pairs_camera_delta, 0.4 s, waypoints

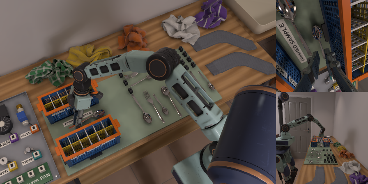R -276 140 1316, -22 78 59, 46 62 -64, 16. Base. Camera 2134, 2 -51 -86

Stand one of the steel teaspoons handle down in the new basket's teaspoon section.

position x=+5 y=+33 z=+35 rotation rx=+0.0 ry=+0.1 rz=-0.1 | base forward=+0 left=+0 turn_left=+0.0
